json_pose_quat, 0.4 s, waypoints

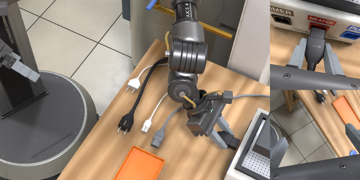R 398 -52 1070, 34 48 -81, 92 3 40, 110. L 751 308 856, 62 28 -74, 42 -91 0, 32. Camera 1060 -199 1900, -46 32 -83, 58 81 0
{"right": {"position": [0.398, -0.052, 1.070], "rotation": [0.033, -0.628, -0.716, -0.305], "gripper": 0.110}, "left": {"position": [0.751, 0.308, 0.856], "rotation": [0.077, -0.910, -0.201, -0.356], "gripper": 0.032}}

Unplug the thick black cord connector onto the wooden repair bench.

{"left": {"position": [0.733, 0.301, 0.857], "rotation": [0.080, -0.908, -0.200, -0.358], "gripper": 0.000}}
